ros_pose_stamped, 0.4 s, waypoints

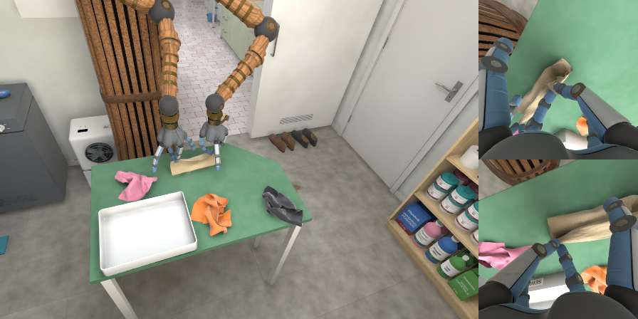R 438 121 922, 9 0 -100, 88 46 8, 0, tips 0 -9 182, 116 0 177, 0 8 183, -116 0 177. L 438 313 923, 0 0 -100, 11 99 0, 0, tips 0 1 177, 116 0 177, 0 -18 176, -115 0 177. Base. Camera 1378 15 1860, -64 30 -70, 34 94 9
right_pose: {position: {x: 0.4377, y: 0.1211, z: 0.9219}, orientation: {x: 0.518, y: 0.854, z: 0.021, w: 0.038}}
right_gripper: {position: 0.0000}
right_thumb: {thumb_x: 0.0000, thumb_y: -0.0094, thumb_z: 0.1825}
right_index: {index_x: 0.1158, index_y: -0.0003, index_z: 0.1769}
right_middle: {middle_x: 0.0003, middle_y: 0.0080, middle_z: 0.1827}
right_ring: {ring_x: -0.1158, ring_y: 0.0001, ring_z: 0.1769}
left_pose: {position: {x: 0.4378, y: 0.3128, z: 0.9232}, orientation: {x: -0.054, y: -0.999, z: -0.002, w: 0.001}}
left_gripper: {position: 0.0000}
left_thumb: {thumb_x: 0.0000, thumb_y: 0.0012, thumb_z: 0.1767}
left_index: {index_x: 0.1158, index_y: 0.0004, index_z: 0.1771}
left_middle: {middle_x: 0.0001, middle_y: -0.0183, middle_z: 0.1763}
left_ring: {ring_x: -0.1155, ring_y: 0.0001, ring_z: 0.1768}
base: {forward: 0.0000, left: 0.0000, turn_left: 0.000}

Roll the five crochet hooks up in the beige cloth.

right_pose: {position: {x: 0.4203, y: 0.1215, z: 0.9151}, orientation: {x: 0.518, y: 0.854, z: 0.021, w: 0.038}}
right_thumb: {thumb_x: 0.0000, thumb_y: 0.0132, thumb_z: 0.1693}
right_middle: {middle_x: 0.0000, middle_y: -0.0214, middle_z: 0.1647}
right_ring: {ring_x: -0.1156, ring_y: 0.0001, ring_z: 0.1770}
left_pose: {position: {x: 0.4168, y: 0.3125, z: 0.9152}, orientation: {x: -0.054, y: -0.999, z: -0.002, w: 0.002}}
left_thumb: {thumb_x: 0.0000, thumb_y: -0.0111, thumb_z: 0.1682}
left_index: {index_x: 0.1157, index_y: 0.0003, index_z: 0.1772}
left_middle: {middle_x: -0.0001, middle_y: -0.0001, middle_z: 0.1658}
left_ring: {ring_x: -0.1156, ring_y: 0.0001, ring_z: 0.1767}
